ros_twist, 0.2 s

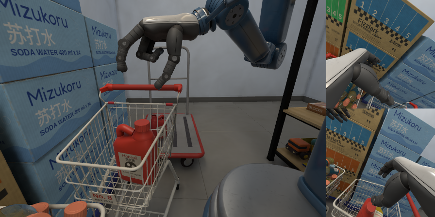R 502 -50 760, 45 17 -87, 89 -10 44, 86, tips 21 13 176, 34 120 178, 9 120 178, -14 57 94, -30 55 85. L 594 204 957, 41 -80 -44, -88 -48 5, 136, tips 21 15 175, 30 -148 177, 6 -149 178, -18 -150 173, -40 -147 146. Camera 418 355 810, 7 -93 -35, -100 -6 -3

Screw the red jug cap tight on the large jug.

finished: true
